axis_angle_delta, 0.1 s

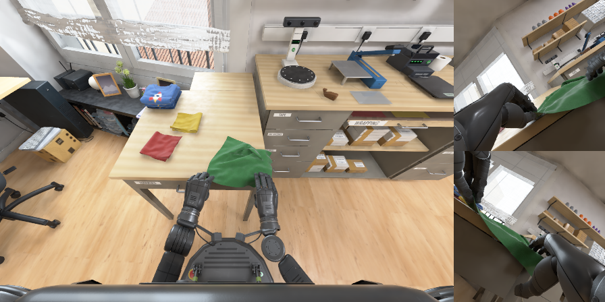R 369 -122 751, 81 3 -58, 58 0 81, 83, tips 15 -2 124, 21 96 125, 4 96 125, -13 96 122, -28 96 107. L 375 64 804, 79 -22 -57, -56 12 -82, 0, tips 15 -41 125, 23 -51 126, 4 -48 125, -12 -47 122, -28 -49 109. Base. Head 0 49. Camera 100 0 1339, 61 0 -79, 0 -100 0

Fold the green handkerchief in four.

right position: 0.1 0.1 -0.2; rotation: -0.41 0.88 0.24 0.1; gripper: 8.2; thumb: 0.0 0.1 0.0; index: 0.0 -0.1 0.0; middle: 0.0 -0.1 0.0; ring: 0.0 0.0 0.0; little: 0.0 0.1 0.0
left position: 0.1 0.1 0.2; rotation: 0.14 -0.99 -0.02 0.1; thumb: 0.2 -2.3 -0.9; index: -0.4 1.4 -0.6; middle: 0.1 0.5 -0.3; ring: 0.0 0.0 0.0; little: 0.0 -0.1 0.0
